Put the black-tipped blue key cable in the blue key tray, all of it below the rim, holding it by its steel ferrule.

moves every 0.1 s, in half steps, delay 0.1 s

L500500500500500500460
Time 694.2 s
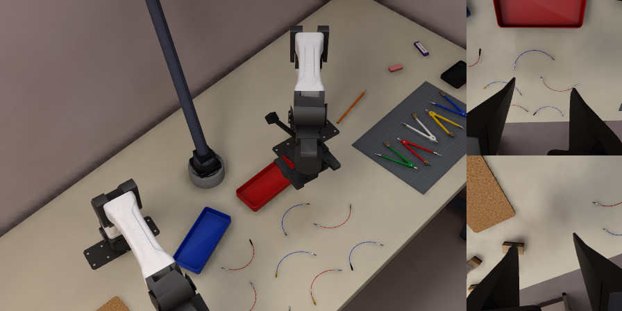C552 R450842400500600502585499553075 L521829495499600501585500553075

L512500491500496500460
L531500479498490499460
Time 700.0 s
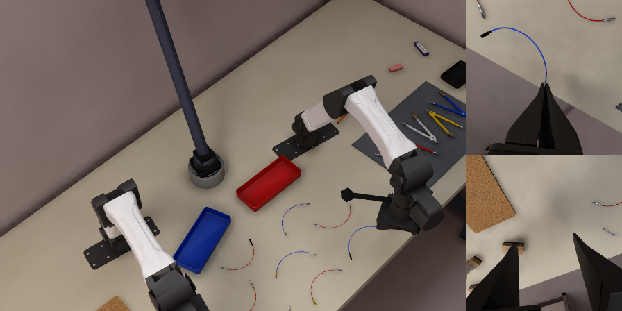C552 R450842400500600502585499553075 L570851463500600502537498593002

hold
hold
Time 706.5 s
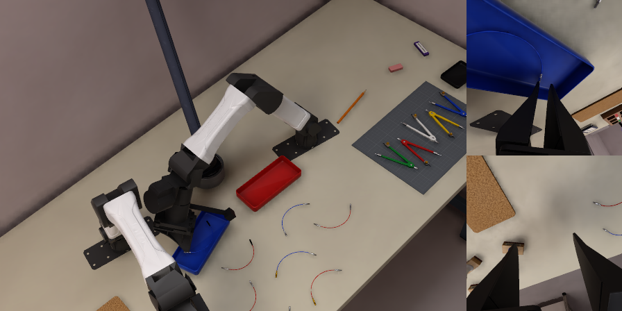C552 R450842400500600502585499553075 L449861460472591469500468405014

L518408521
L518414521
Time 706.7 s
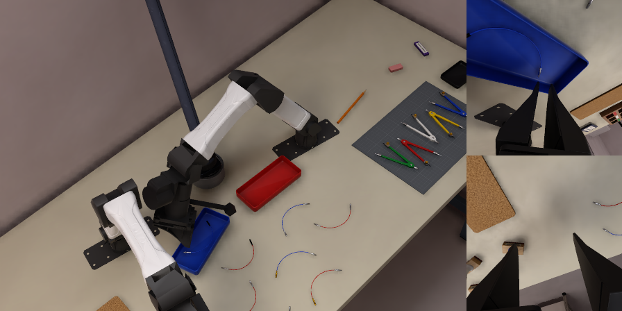C552 R450842400500600502585499553075 L450856462474592471499470405014

L510440514
hold
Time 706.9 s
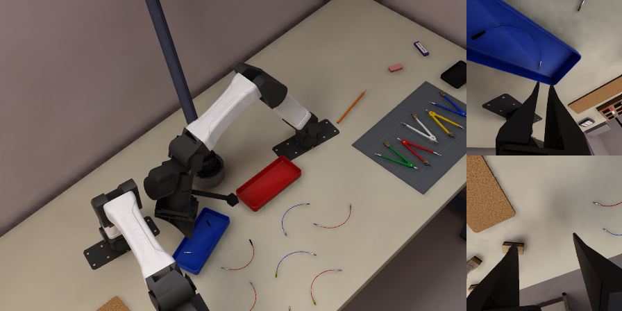C552 R450842400500600502585499553075 L453849464474592471499470405014

hold
hold
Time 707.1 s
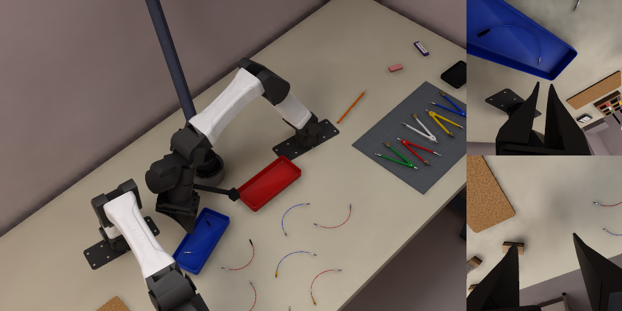C552 R450842400500600502585499553075 L453846465473592471499469405014

hold
hold
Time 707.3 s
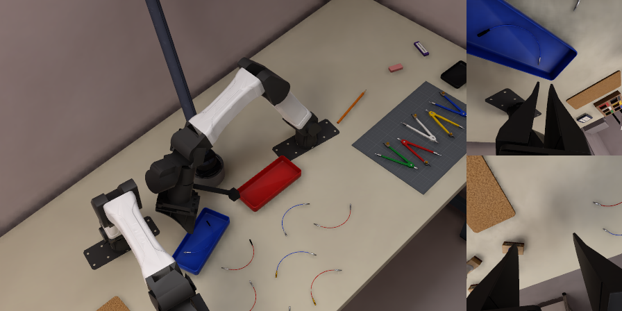C552 R450842400500600502585499553075 L453846465473592471499469405014

hold
hold
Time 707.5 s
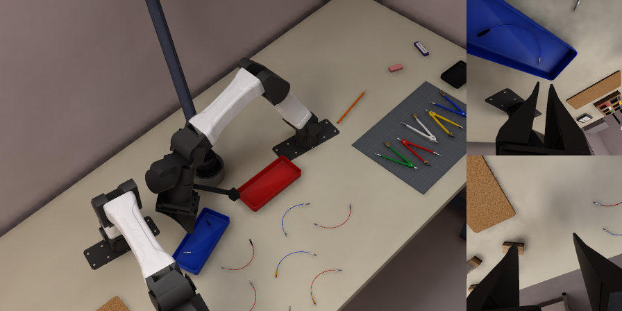C552 R450842400500600502585499553075 L453846465473592471499469405014

hold
hold
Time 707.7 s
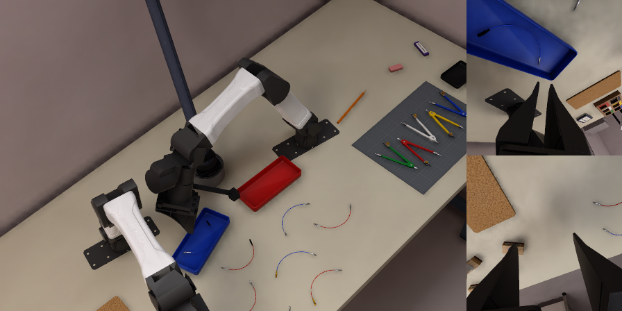C552 R450842400500600502585499553075 L453846465473592471499469405014

hold
hold
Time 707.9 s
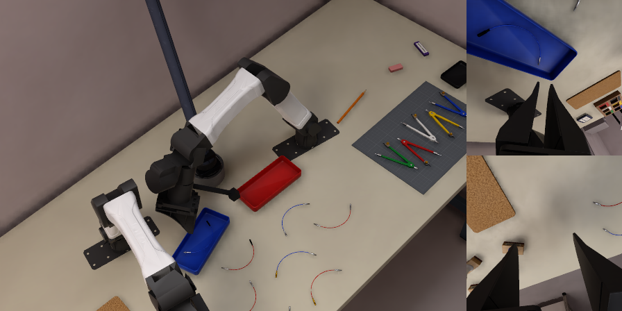C552 R450842400500600502585499553075 L453846465473592471499469405014

done
